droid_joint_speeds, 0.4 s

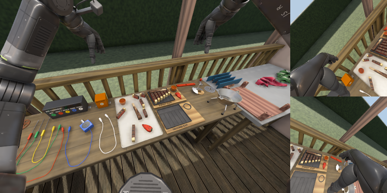R joints 114 38 -73 75 -103 94 -145, 574 -236 482, 0 0 -100, 100 0 0, 96, tips 15 -12 123, 21 106 124, 4 106 125, -13 107 122, -28 104 102. L joints 96 36 -48 86 61 -106 35, 559 234 441, 0 0 -100, -100 0 0, 96, tips 15 12 123, 21 -106 124, 4 -106 125, -13 -107 122, -28 -104 102. Torso joints 284. Base. Head 1 41. Camera 101 2 619, 72 2 -69, 2 -100 0

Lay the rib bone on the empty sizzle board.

[0.00, -0.02, -0.01, -0.02, -0.01, 0.00, 0.00, 0.00, 0.000, 0.000, 0.000, 0.000, 0.000, 0.000, 0.000, 0.000, 0.000, 0.000, 0.000, 0.000, 0.000, 0.000, 0.000, -0.01, 0.01, 0.00, -0.01, 0.00, 0.01, -0.02, 0.00, 0.000, 0.000, 0.000, 0.000, 0.000, 0.000, 0.000, 0.000, 0.000, 0.000, 0.000, 0.000, 0.000, 0.000, 0.000, 0.000, 0.022, 0.050, 0.261, 0.00, 0.00]
